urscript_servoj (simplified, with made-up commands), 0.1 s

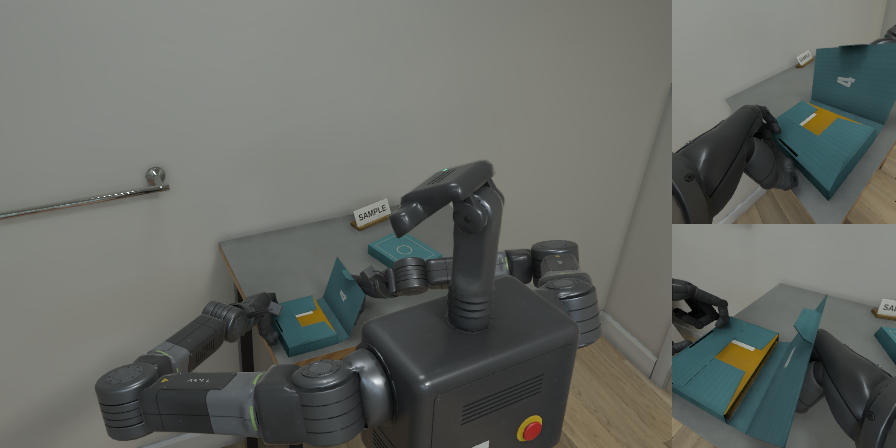R joints 67 42 -85 106 30 -41 91, 525 -52 7, 6 52 -85, 100 3 9, 27, tips 16 18 106, 16 76 107, 6 43 74, -10 40 66, -21 39 60. L joints 71 49 -88 98 71 -20 30, 530 92 17, 1 -48 -88, -86 43 -25, 27, tips 16 -18 107, 16 -76 107, 6 -44 75, -10 -40 66, -21 -39 59. Torso joints 244. Base. Camera -581 545 1073, 74 -39 -55, -45 -89 3
right: servoj([1.1756, 0.7401, -1.4841, 1.8438, 0.5274, -0.7223, 1.5830])
right: rq_move(183)
right: set_thumb([0.016, 0.018, 0.106])
right: set_index([0.016, 0.076, 0.107])
right: set_middle([0.006, 0.043, 0.074])
right: set_ring([-0.010, 0.040, 0.066])
right: set_little([-0.021, 0.039, 0.060])
left: servoj([1.2428, 0.8601, -1.5287, 1.7187, 1.2472, -0.3548, 0.5286])
left: rq_move(183)
left: set_thumb([0.016, -0.018, 0.107])
left: set_index([0.016, -0.076, 0.107])
left: set_middle([0.006, -0.044, 0.075])
left: set_ring([-0.010, -0.040, 0.066])
left: set_little([-0.021, -0.039, 0.059])
set_torso([0.244])
set_base([0.000, 0.000, 0.0000])

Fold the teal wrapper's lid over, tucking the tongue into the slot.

right: servoj([1.1540, 0.7229, -1.4801, 1.8828, 0.3290, -0.7183, 1.5343])
right: rq_move(184)
right: set_thumb([0.016, 0.017, 0.106])
right: set_index([0.016, 0.075, 0.108])
right: set_middle([0.006, 0.043, 0.075])
left: servoj([1.2373, 0.8554, -1.5364, 1.7103, 1.2509, -0.3621, 0.5286])
left: rq_move(185)
left: set_index([0.015, -0.075, 0.109])
left: set_middle([0.006, -0.043, 0.074])
left: set_ring([-0.009, -0.040, 0.066])
